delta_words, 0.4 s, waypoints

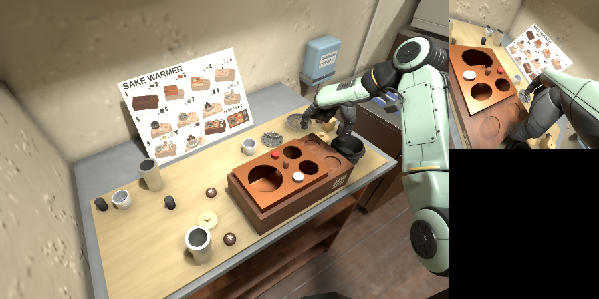R 247 477 514, -3 100 1, -86 -3 51, 59, tips 19 3 149, 20 109 150, 8 52 89, -13 49 79. Base. Camera 651, -5 72 69, 100 7 0

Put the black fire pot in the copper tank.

R right 114 down 42 away 40 cw 5 tipright 1 open 20t500487499i500514499m500500500r500500500 B500500500
